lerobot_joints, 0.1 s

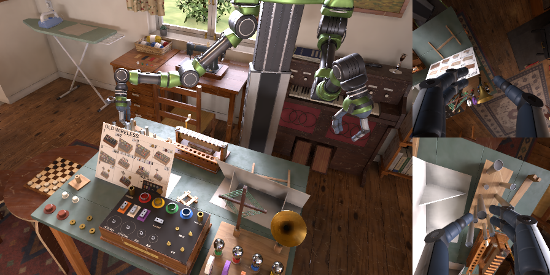R joints 74 41 59 35 -89 108, 287 -820 239, -4 0 -100, -100 -1 4, 29, tips 0 -23 145, 12 22 147, -12 22 147. L joints -14 57 79 -34 -106 -148, 693 123 531, 1 5 -100, 80 60 4, 44, tips 0 31 145, 12 -31 147, -12 -30 147. Torso joints 729. Base. Camera 1479 -376 1133, -77 0 -64, -3 100 3
{"right_j1.pos": 74.4, "right_j2.pos": 41.4, "right_j3.pos": 58.9, "right_j4.pos": 35.1, "right_j5.pos": -89.4, "right_j6.pos": 108.2, "right_grip.pos": 23, "right_thumb_x.pos": 0.0, "right_thumb_y.pos": -23.4, "right_thumb_z.pos": 145.4, "right_index_x.pos": 11.5, "right_index_y.pos": 22.2, "right_index_z.pos": 146.6, "right_middle_x.pos": -11.5, "right_middle_y.pos": 22.5, "right_middle_z.pos": 146.9, "left_j1.pos": -14.3, "left_j2.pos": 56.7, "left_j3.pos": 79.3, "left_j4.pos": -33.8, "left_j5.pos": -105.5, "left_j6.pos": -148.3, "left_grip.pos": 35, "left_thumb_x.pos": 0.0, "left_thumb_y.pos": 31.0, "left_thumb_z.pos": 145.3, "left_index_x.pos": 11.5, "left_index_y.pos": -30.6, "left_index_z.pos": 146.8, "left_middle_x.pos": -11.5, "left_middle_y.pos": -30.1, "left_middle_z.pos": 146.8, "t1.pos": 729.4, "forward.pos": 0.0, "left.pos": 0.0, "turn_left.pos": 0.0}

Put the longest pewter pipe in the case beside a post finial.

{"right_j1.pos": 74.3, "right_j2.pos": 41.1, "right_j3.pos": 59.2, "right_j4.pos": 35.1, "right_j5.pos": -89.3, "right_j6.pos": 108.2, "right_grip.pos": 22, "right_thumb_x.pos": 0.0, "right_thumb_y.pos": -23.1, "right_thumb_z.pos": 145.3, "right_index_x.pos": 11.5, "right_index_y.pos": 22.8, "right_index_z.pos": 146.6, "right_middle_x.pos": -11.5, "right_middle_y.pos": 22.8, "right_middle_z.pos": 146.8, "left_j1.pos": -14.3, "left_j2.pos": 56.7, "left_j3.pos": 79.3, "left_j4.pos": -33.8, "left_j5.pos": -105.5, "left_j6.pos": -148.3, "left_grip.pos": 35, "left_thumb_x.pos": 0.0, "left_thumb_y.pos": 30.6, "left_thumb_z.pos": 145.3, "left_index_x.pos": 11.5, "left_index_y.pos": -30.1, "left_index_z.pos": 146.1, "left_middle_x.pos": -11.5, "left_middle_y.pos": -30.3, "left_middle_z.pos": 147.0, "t1.pos": 729.3, "forward.pos": -0.1, "left.pos": 0.1, "turn_left.pos": 0.0}
